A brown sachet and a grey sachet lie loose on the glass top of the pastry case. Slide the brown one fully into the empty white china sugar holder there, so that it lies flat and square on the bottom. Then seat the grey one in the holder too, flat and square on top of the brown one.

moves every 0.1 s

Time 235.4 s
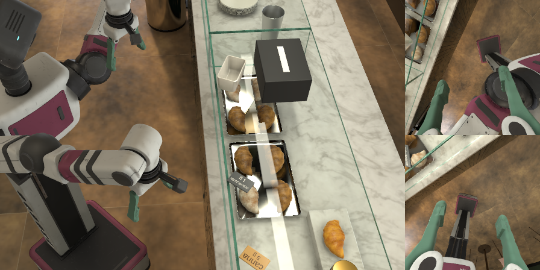C551 R469732387500600500435500424100e413696396 L445718494500600500434500424100e442687549

hold
R500497500 L500497500
R500490500e500491500 L500490500e499490500
R500482500e500482500 L499482500e501482500
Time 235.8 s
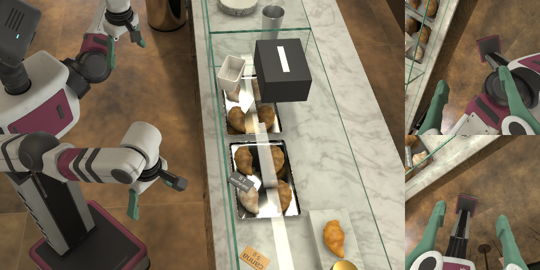C551 R469729387500600500435500424100e412695396 L446715494500600500434500424100e442685549

R500479500e500478500 L499479500e502479500
R499482500e500481500 L499482500e502481500
R500488500e500487500 L500488500e501488500
hold
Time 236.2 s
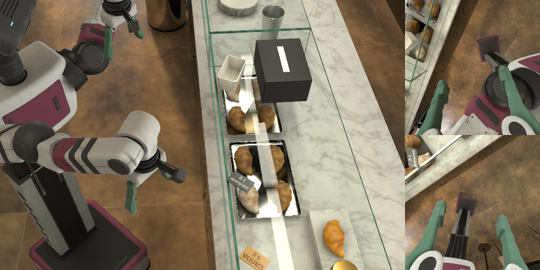C551 R469722387500600500435500424100e413686396 L445708494500600500434500424100e442677549

hold
hold
hold
R499498500
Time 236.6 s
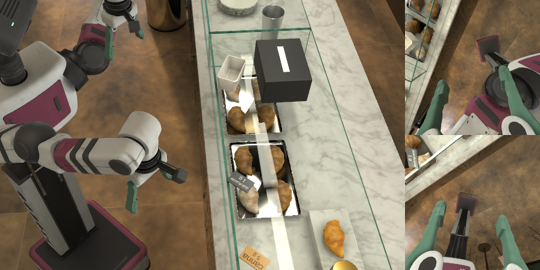C551 R469722387500600500435500424100e413686396 L446709494500600500434500424100e442677549

L500497498498500501460
L505491493494501503460
L513486485489503505460
L523483475481504508500
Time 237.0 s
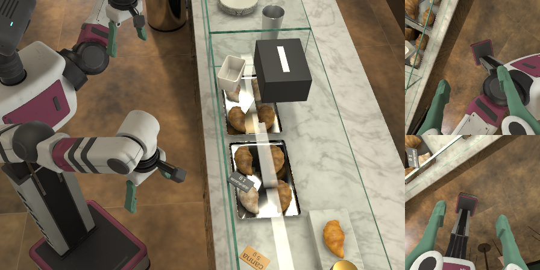C551 R469722387500600500435500424100e412686396 L449704489494599487433486427092e445677549

L531483468474503512463
L536486464469503515500
L538490463468502517500
L538492465469500518500e547553488
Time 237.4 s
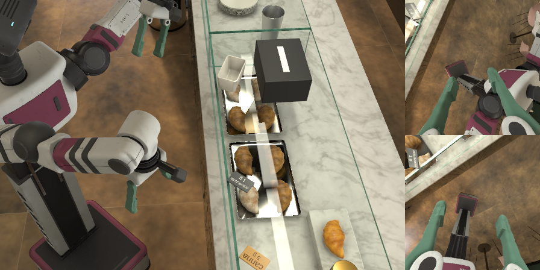C551 R469722387500600500435500424100e412686396 L465698474470579446440441447058e461691547

L536494465469499520500e539553487
L537496464468498523500e531555485
L539498464468497525500
L539500464468496528500
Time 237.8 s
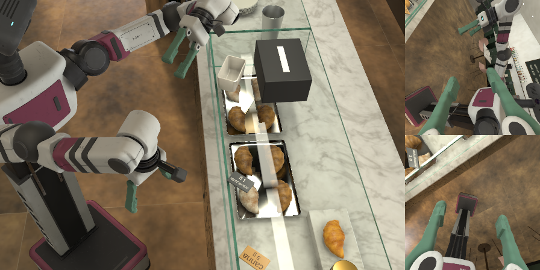C551 R469722387500600500435500424100e412686396 L482697459452530417469406484058e477717539

L539503465469495530500
L540505467471494531500
L539505468473494532500
L538506467475493534500
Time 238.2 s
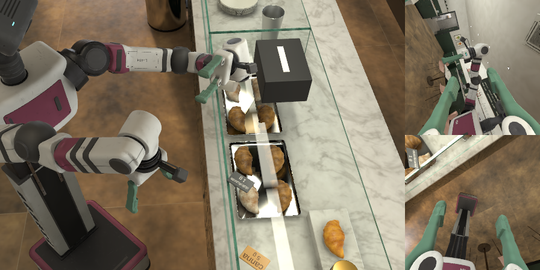C551 R469722387500600500435500424100e412686396 L501700445460469414516405526058e481747523

L538507466477492535500
L539509466480492535500
L539511465484492535500
L538513464488492534500
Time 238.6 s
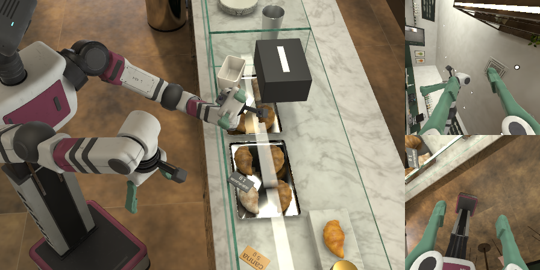C551 R469722387500600500435500424100e412686396 L518705430496433425555436554058e475766502

L536515463492493532500
L533518461496495531500
L529521459498495530500
L525523458501496529500
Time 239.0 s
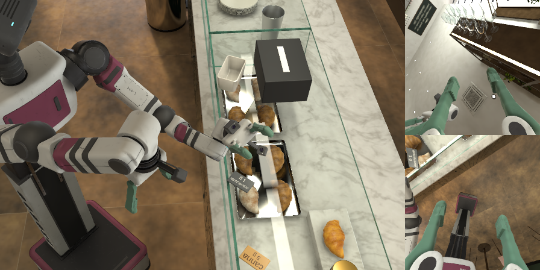C551 R469722387500600500435500424100e412686396 L533714413533435431572470563058e468772483

L521525457504497528500
L517527457507497527500
L513528458508497525500
L508526464508498521500
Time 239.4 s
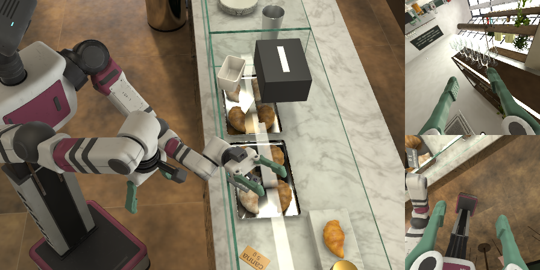C551 R469722387500600500435500424100e412686396 L540727394557460428576493564058e463770469

L505524470508498518500
L503525471509498518500
L499532467513498520500
L495539464516498522500
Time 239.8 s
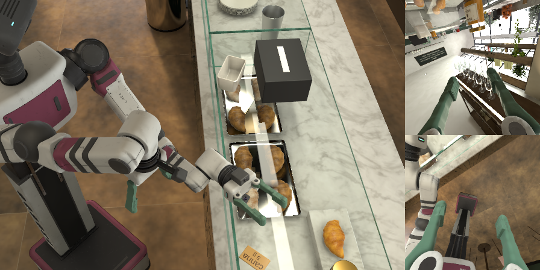C551 R469722387500600500435500424100e413686396 L541740381567490426574505567058e460766459

L490544467519496524500
L486546473522495524500
L482544482524494522500
L481540491523494519500
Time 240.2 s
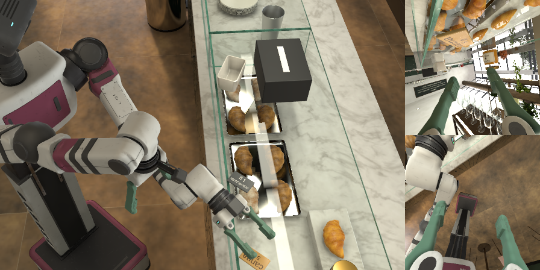C551 R469722387500600500435500424100e412686396 L534760370568537436566506574058e457757448

R500500501 L484530499519494514500
L489520503514495510500
L493512504509497506500
L496507503505499503500
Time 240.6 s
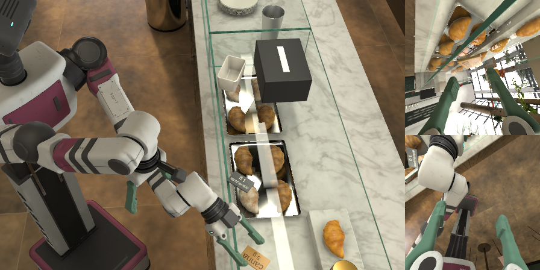C551 R469722387500600500435500424100e412686396 L530768371565556449561500579058e455751443

hold
hold
L501501500500500500496
L504506500
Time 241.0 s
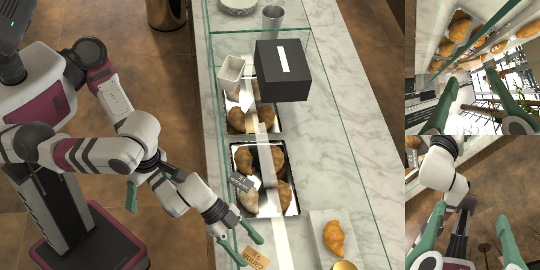C551 R469722387500600500435500424100e413686396 L530769371565557450561500579058e455751442

L506511500
L506513499
L505511498
L504507498
